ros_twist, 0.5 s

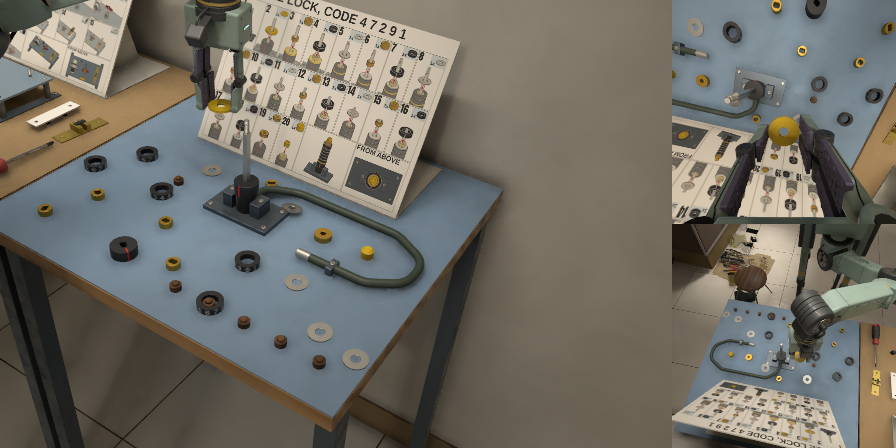R 753 -67 176, 1 0 -100, -25 97 0, 38. Base. Camera 12 -684 679, 70 37 -61, 52 -85 8

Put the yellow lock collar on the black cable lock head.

twist: {linear: {x: -0.047, y: -0.126, z: 0.042}, angular: {x: 0.00, y: 0.00, z: 0.01}}
gripper: {position: 0.033}
cmd_vel: {linear: {x: 0.000, y: 0.000}, angular: {z: 0.000}}
